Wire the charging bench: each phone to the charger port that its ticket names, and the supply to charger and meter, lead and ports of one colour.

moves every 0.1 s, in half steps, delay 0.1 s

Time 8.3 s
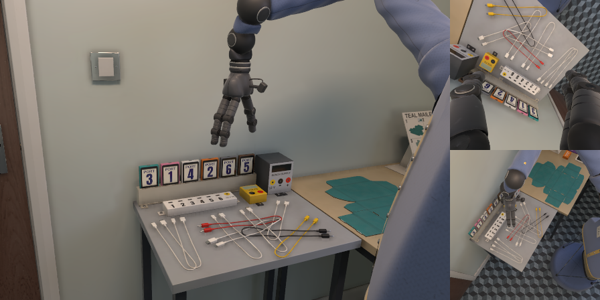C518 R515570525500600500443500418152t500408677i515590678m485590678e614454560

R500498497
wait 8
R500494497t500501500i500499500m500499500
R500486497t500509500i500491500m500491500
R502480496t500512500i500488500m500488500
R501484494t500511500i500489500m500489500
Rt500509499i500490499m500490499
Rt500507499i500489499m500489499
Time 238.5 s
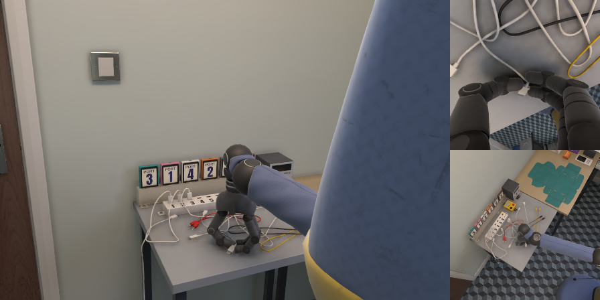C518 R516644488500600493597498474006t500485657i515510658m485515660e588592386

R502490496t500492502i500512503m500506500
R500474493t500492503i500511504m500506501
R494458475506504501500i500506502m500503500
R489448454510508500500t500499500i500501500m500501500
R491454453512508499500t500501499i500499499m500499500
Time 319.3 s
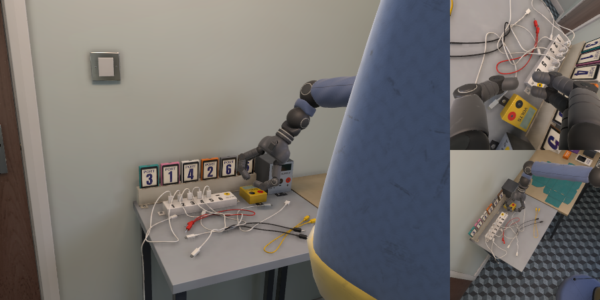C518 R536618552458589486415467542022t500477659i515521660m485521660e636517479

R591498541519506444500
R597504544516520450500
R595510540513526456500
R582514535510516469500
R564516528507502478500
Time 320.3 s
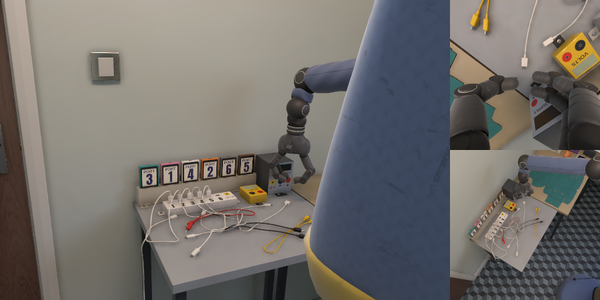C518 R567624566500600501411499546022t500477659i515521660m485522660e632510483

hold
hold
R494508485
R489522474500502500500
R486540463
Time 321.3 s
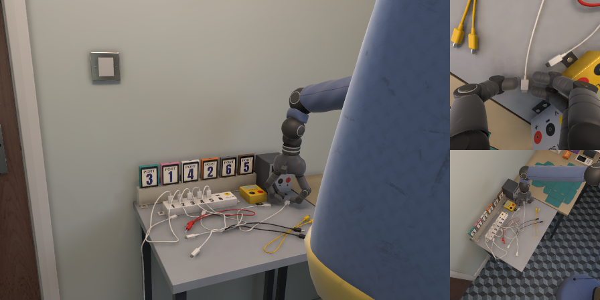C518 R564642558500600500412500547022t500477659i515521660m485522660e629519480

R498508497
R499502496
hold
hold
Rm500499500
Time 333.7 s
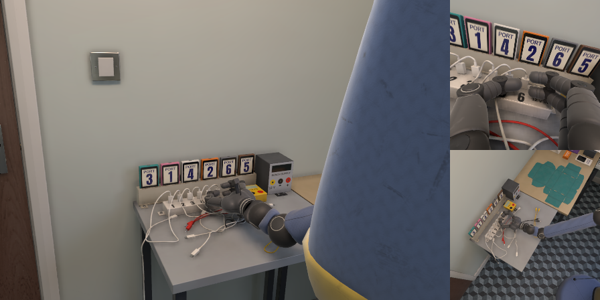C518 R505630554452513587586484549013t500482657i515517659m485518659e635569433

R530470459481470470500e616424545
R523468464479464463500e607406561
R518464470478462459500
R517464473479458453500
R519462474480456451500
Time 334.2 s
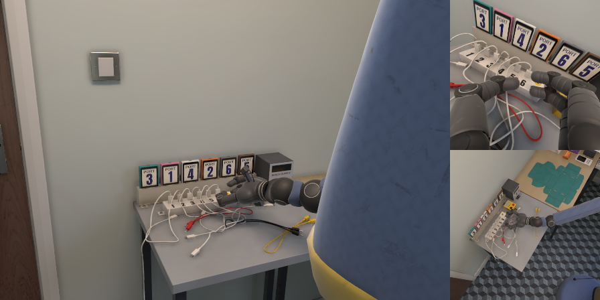C518 R510624543439542568562472573018t500479659i515520660m485519660e660546448

R530466476480454448500
R540468481481452445500
R556470489481448445500e492396579
R571478496482448444500
R584484501483446441500
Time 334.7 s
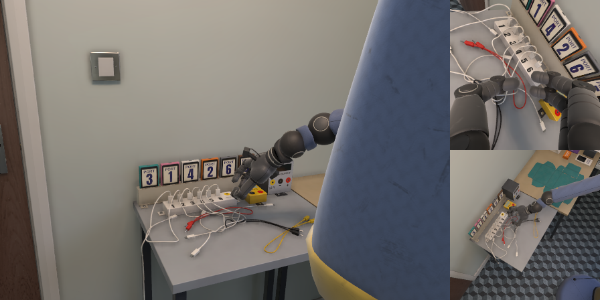C518 R523618538449580532507467594018t500479659i515520660m485520660e664520466

R590488502481444442500
R593488503482444444500
R596492503486446449500
R600496502489448457500
R606502501493452466500
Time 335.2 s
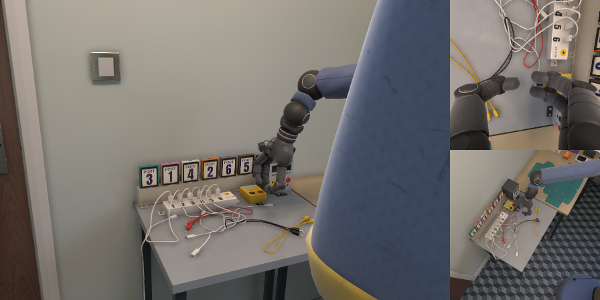C518 R546617538478597506455484588018t500479659i515520660m485520660e654508477

R609506498496460473500
R611512497499468478500
R598518499500476483500
R579530498501486487500
R555538498500492490500
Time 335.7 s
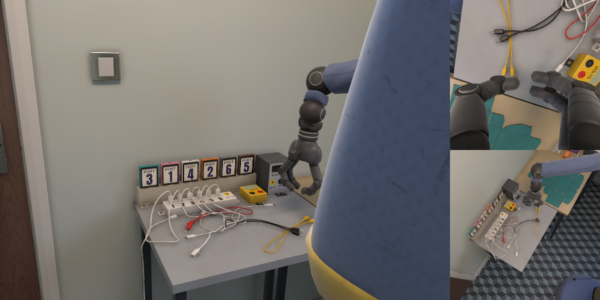C518 R573622538497600500429497571018t500479659i515520660m485520660e659503477

R532542497
R513538498500496497500
R505528497
R502516496
R500504497
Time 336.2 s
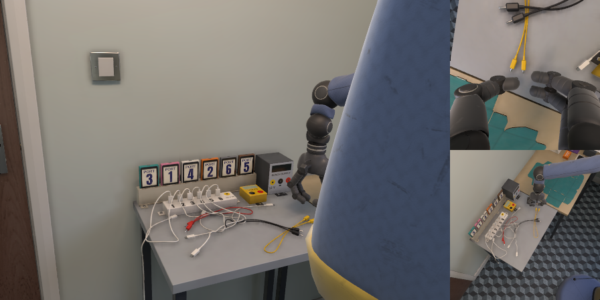C518 R579632538500600500427500568018t500479659i515520660m485520660e658506476

hold
hold
hold
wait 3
R498496497
hold
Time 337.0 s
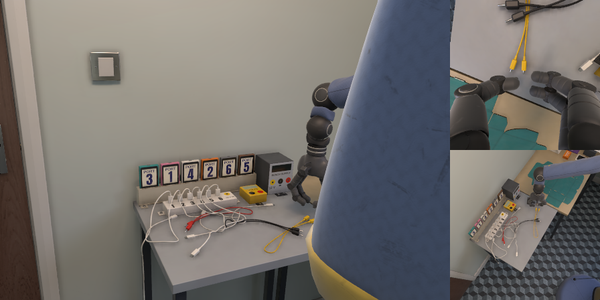C518 R579632538500600500427500568018t500479659i515520660m485520660e658506476

hold
hold
R498502494
R499510491
R497520490
R497526490e487510502
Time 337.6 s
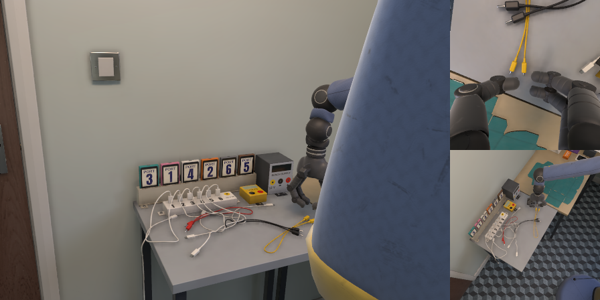C518 R579635537500600500427500568018t500479659i515520660m485520660e658508475

R499530491e484514502
R501526494500500500500
R501522494
R500516497
R499512496t500499501
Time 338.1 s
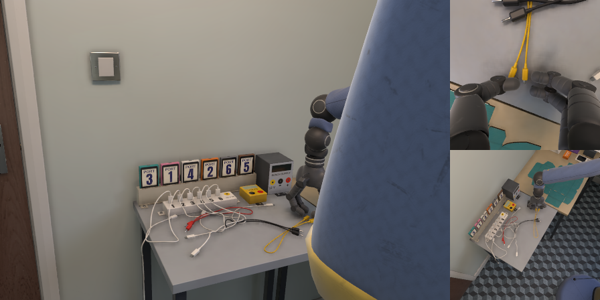C518 R579641536500600500427500568016t500481657i515520660m485520660e656510475

R498512494
R491512487t500497504
R483510480t500496505
R479508473t500495506
R479508471t500493507
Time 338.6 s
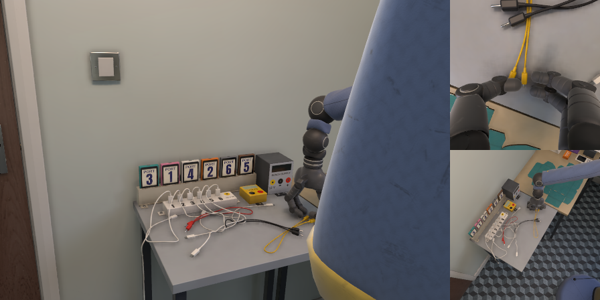C518 R576642534501600500427501568014t500483655i515520660m485520660e654511475

R479510471t500492507
R480510472t500491508
R488510479t500490508
R499510488t500489509
Rt500493505
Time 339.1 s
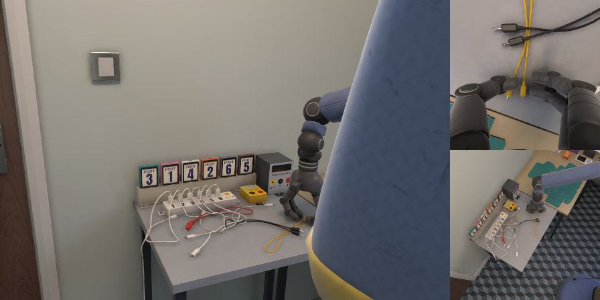C518 R572642530501600500427501568019t500479659i515520660m485520660e654513475

hold
hold
hold
Rt500496503
Rt500496502
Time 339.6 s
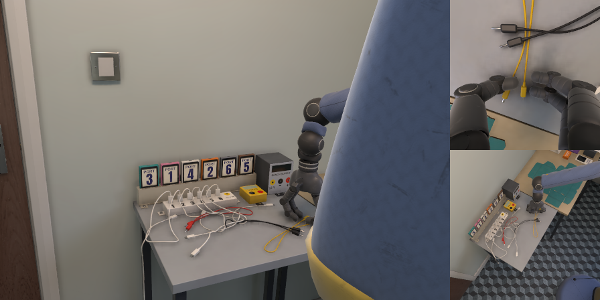C518 R572642530501600500427501568020t500477660i515520660m485520660e654512475

Rt500497502
hold
Rt500498501
hold
Rt500498501
Rt500498501
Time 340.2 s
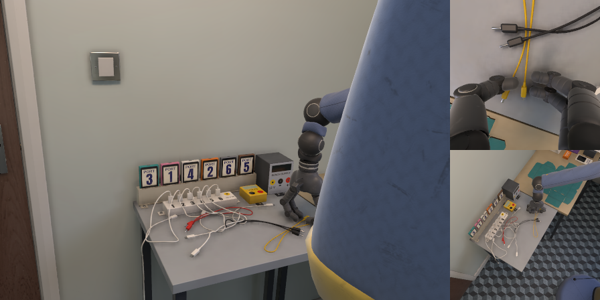C518 R573643530501600500427501568020t500478659i515520660m485520660e654512475

hold
Rt500499501
hold
R502502499
R502504499
Rt500500502
Rt500504501i500495500m500495500
Rt500505501
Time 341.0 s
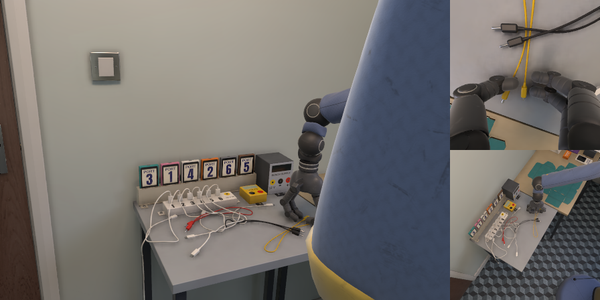C518 R573643530501600500427501568019t500478658i515520660m485520660e654513475

Rt500499500i500495500m500495500
Rt500500499i500499499m500499499
Rt500504498i500496498m500496498
Rt500510496i500493496m500493496
Rt500514493i500489494m500489494
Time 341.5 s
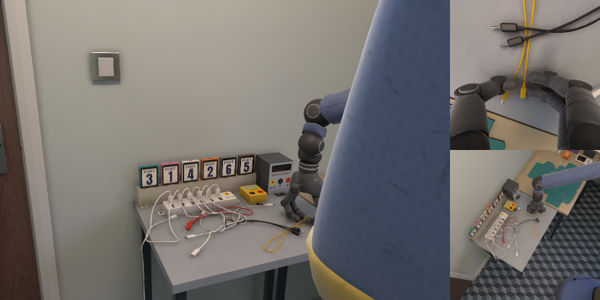C518 R573643530501600500427501568009t500482656i515514659m485514659e654513475

Rt500512494i500490495m500490495
R500498497t500508497i500494498m500492497
R500500497t500505499i500498500m500493498
R500502497t500502501i500501502m500495500
R500504497t500501501i500501502m500496500
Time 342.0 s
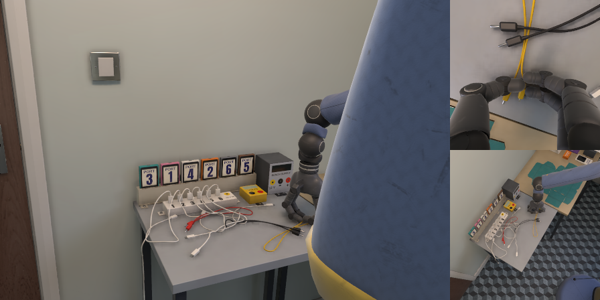C518 R573644530500600500427500568000t500489655i515506656m485511658e654513475

R500506497
Rt500501501i500501501
Rt500500501m500497500
R504506499i500501501m500498501
R506506501t500502500i500499500m500496500
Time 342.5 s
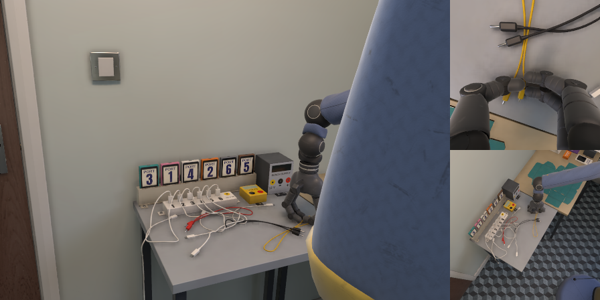C518 R573644530500600500427500568000t500488656i515507658m485510658e654513475

Rt500507498i500496498m500492498
Rt500511494i500492495m500489495
R504504499
Rt500511495m500488495
Rt500511495i500494497
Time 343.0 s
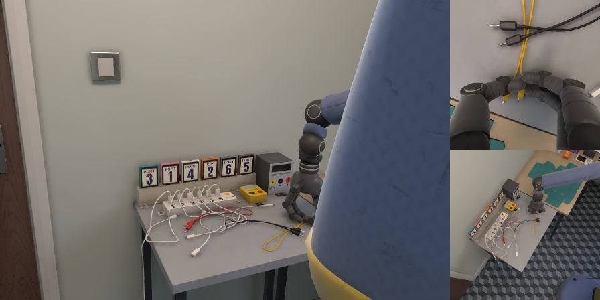C518 R573644530500600500427500568000t500489655i515505657m485510658e654513475

R504506499
hold
hold
hold
R504500499
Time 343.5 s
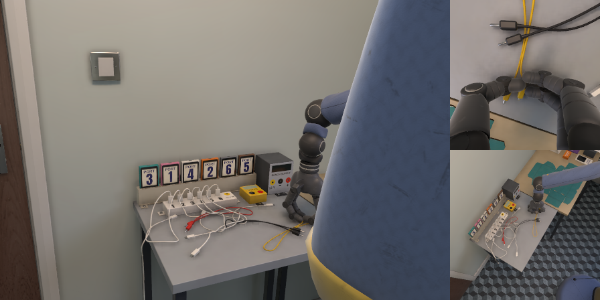C518 R573644531500600501427500568000t500489656i515504657m485511659e654513475

R503494500
R496482501498502501500
R485466503498504501500t500511493i500493496m500486493
R465456510498502504500t500509496i500495498m500489495
R444458518497496507500t500505497i500498499m500491496
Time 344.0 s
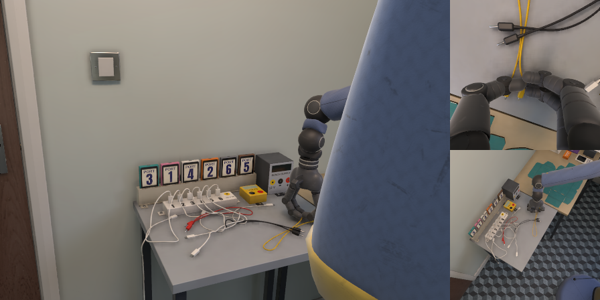C518 R570638532499600500428499569000t500490657i515504658m485511660e654511476

R420468525495496511500t500504498i500499500m500492497
R403478532493500515500t500505498
R392484531491510521500
R391484526489520530500t500506497i500498499m500491496
R401482519489530540500t500508496i500496498m500490495
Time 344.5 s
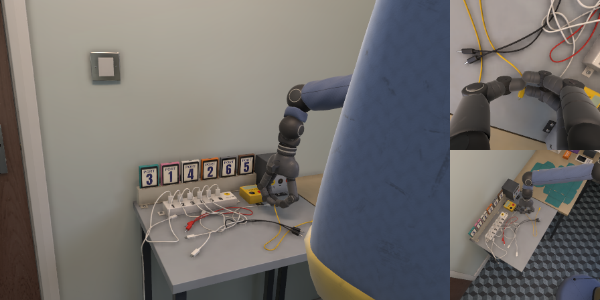C518 R545633540482598493432493573000t500490658i515505658m485511661e639516478

R412480518488534548500t500509495i500495497m500488494
R431482517489536557500t500510494i500494497
R447482523494538563500t500512493i500493496m500486493e560540457
R468480528499540567500t500513491i500492495m500485491e581530452
R478478531502542568500e581522452
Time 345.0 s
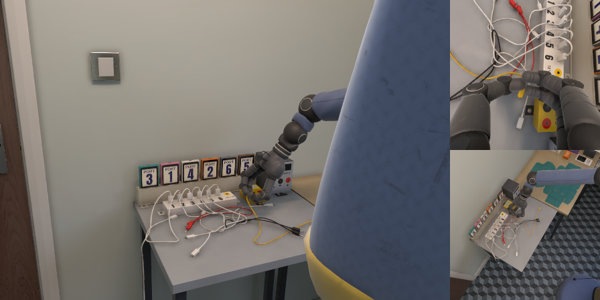C518 R525628547432574501472473592000t500490658i515504658m485510661e649524470

R487480526505542558500i500492495m500484491e568530451
R485482520505542548500t500513491e550552440
R483486517505546541500e533574430
R482490516507552537500e520590417
R480492517510560535500e504602409
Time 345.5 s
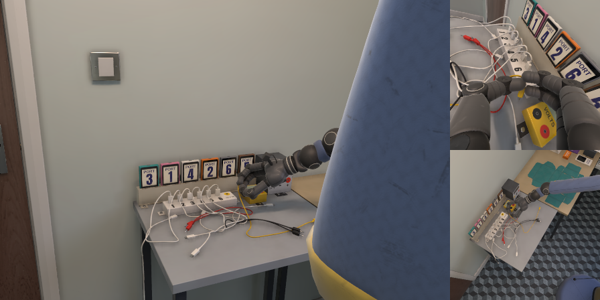C518 R520624554417547530515468593000t500490658i515503658m485510661e661537455

R479492515510564535500
R478494513512562531500
R479498512516558526500
R478498513516556523500
R479500512516552523500e393596422
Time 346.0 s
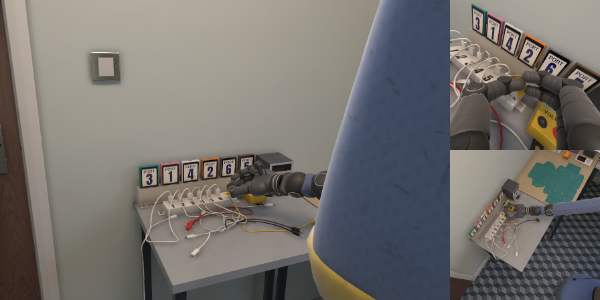C518 R515623560434522572565470569000t500490658i515503658m485510661e650564433

R476502515519544523500e379580437
R479506515521534522500e379562454
R483506510516520516500
R492502506510508510500
hold
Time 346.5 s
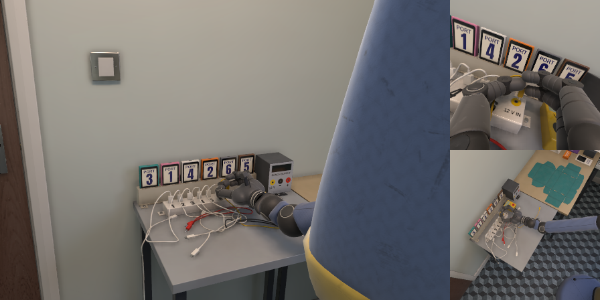C518 R511624565450503587583474549000t500490658i515503658m485510661e628576423

R499498498
R499496498502502499500
hold
hold
R499496496
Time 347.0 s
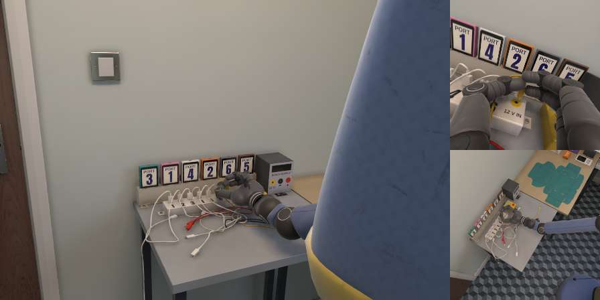C518 R511624565451502587584474548000t500490658i515503658m485510661e627577423

R500496493
R499496491
R499496491
R498500494
R499504496
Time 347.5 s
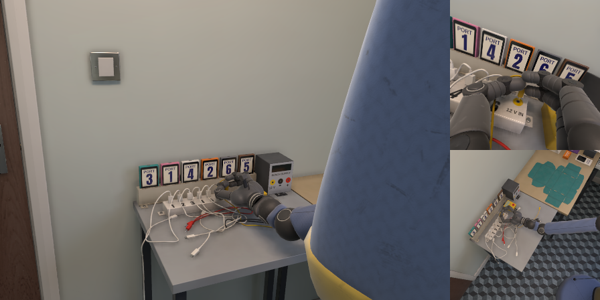C518 R510625563451502587584474548000t500490658i515503658m485510661e627577422

R500506497
R500506497
R500506497
R500504497499500498500
hold
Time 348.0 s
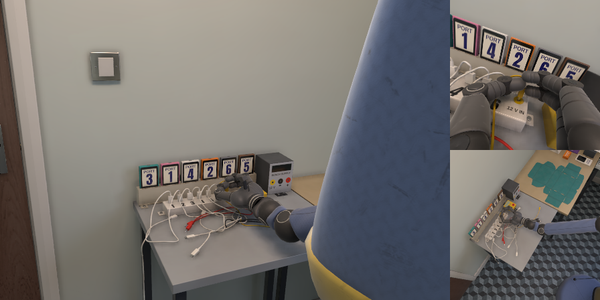C518 R510626563451502587584474548000t500490658i515503658m485510661e626577422

hold
R499506496
R499510496
R499516496
R500516497
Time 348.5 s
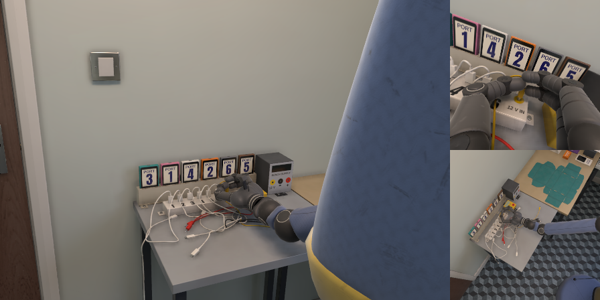C518 R510626564451502587584474548000t500490658i515503658m485510661e626577422

R500516497
R499518496
R499518496
R500516497
R500516497
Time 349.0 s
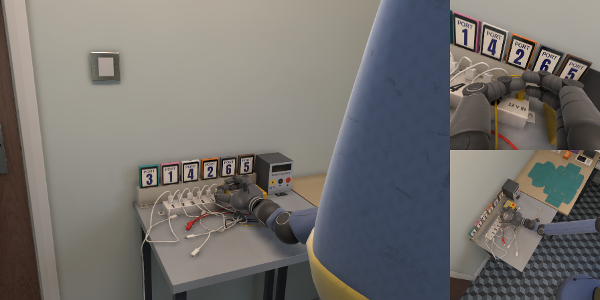C518 R510628563451502587584474548000t500490658i515504658m485511661e625578421

hold
hold
R499510498
R499504498m500485491
R500502497t500508495i500498498m500490494
Rt500497499i500508500m500501497
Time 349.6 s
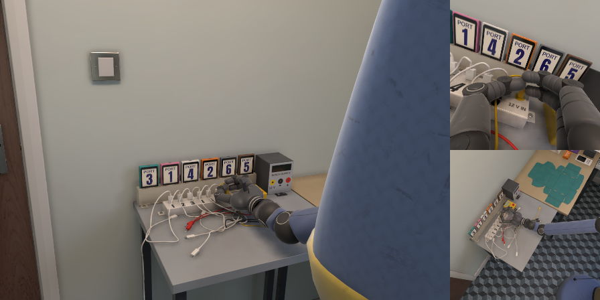C518 R510628563451503587584474548000t500490658i515504658m485511661e625578421

Rt500489502i500516502m500509499
Rt500487502i500517502m500510499
Rt500487503m500509500
Rt500489502i500505500m500504500
Rt500490502i500501500
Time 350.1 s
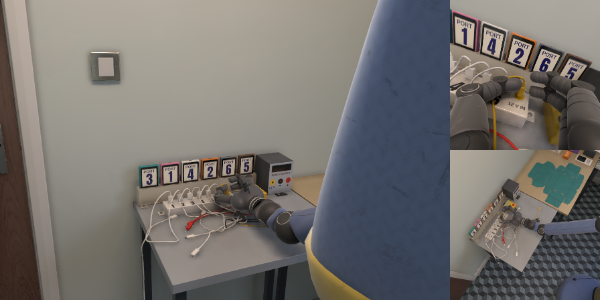C518 R511628563451503587584474548017t500481657i515520660m485520660e626578421

Rt500492502
Rt500494503m500499500
Rt500494504
R493496497t500495504
Rt500495504
R493496497t500497503i500501501
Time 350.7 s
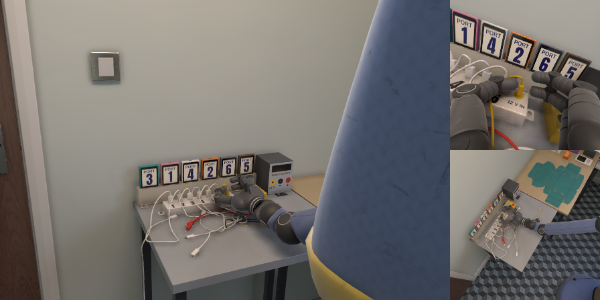C518 R511628563451503587584474548020t500478658i515520660m485520660e626578421

R497496495t500502500i500498499m500498499
R499496488t500507498i500495498m500495498
R507494478t500511495i500491496m500491496
R516492464496502501500i500492497
R526486454487508502500t500496503i500503502m500503502
R527480449474516501500
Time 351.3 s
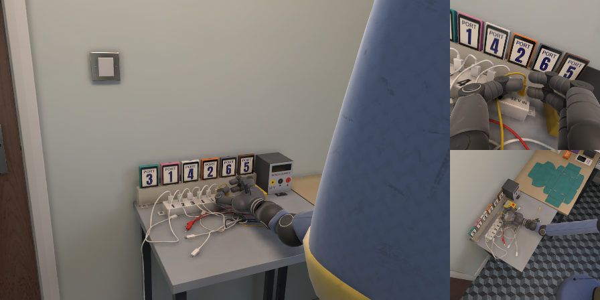C518 R514627557453506588585476547003t500487654i515513657m485512657e632579416

R522474452458524503500
R519468457446528504500
R515466462441530500500
R514466468440532499500
R512466472439532497500
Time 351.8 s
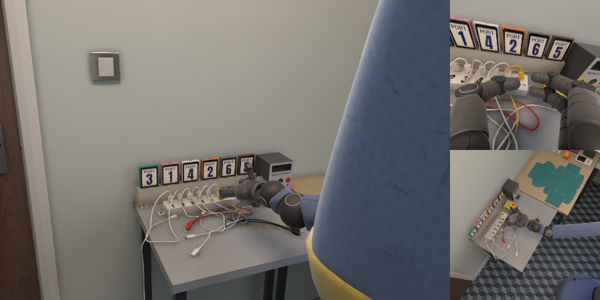C518 R519622547471542586594494534016t500480659i515519660m485518660e634582407

R511468475436534496500
R511470477432534494500
R510476483428532495500
R510484486426528496500
R510492486424524497500
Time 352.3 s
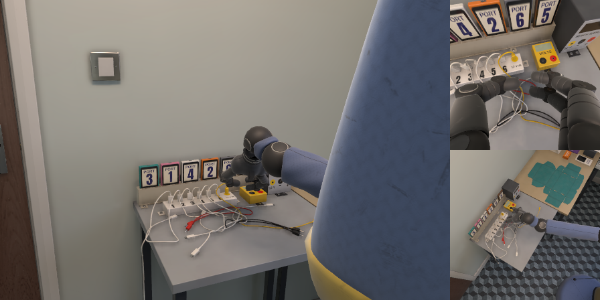C518 R524617541494584553600504506016t500480659i515519660m485518660e605586407

R510504483429520497500
R513518481439514497500
R515532480453508496500
R512538482470506496500
R507534485486504498500
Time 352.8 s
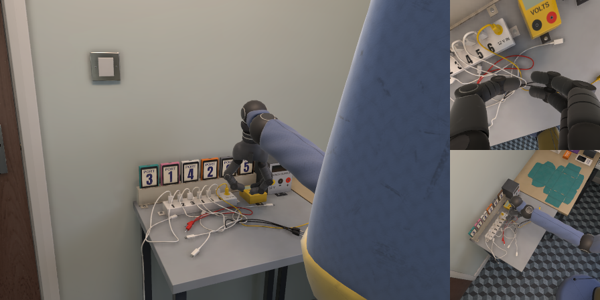C518 R528623536499600504600502491016t500480659i515519660m485518660e581581415

R503526490494504499500
R499514496
hold
hold
hold
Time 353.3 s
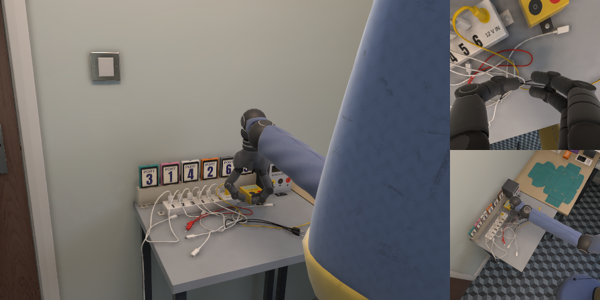C518 R528628534500600500599500489016t500480659i515519660m485518660e580580415

hold
hold
R508508514500490500500i500499500
R516522530500478500500
R519534538500474500500
R519540533502476499500
